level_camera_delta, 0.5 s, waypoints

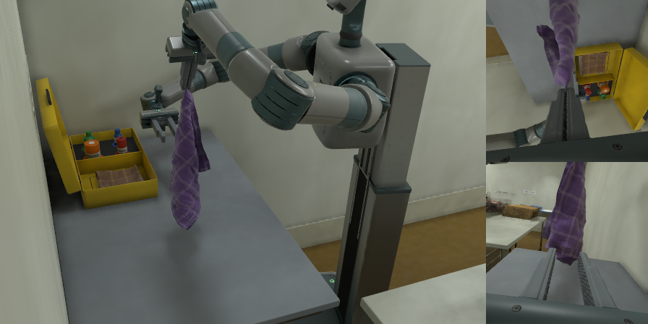R -206 799 1551, 37 3 -93, -93 0 -37, 36. L -136 545 1377, -19 87 46, -93 0 -38, 2. Base. Camera 1045, 2 49 87, 100 -4 0

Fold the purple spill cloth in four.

R500500500500500500500 L500495500500500500501 B500500500
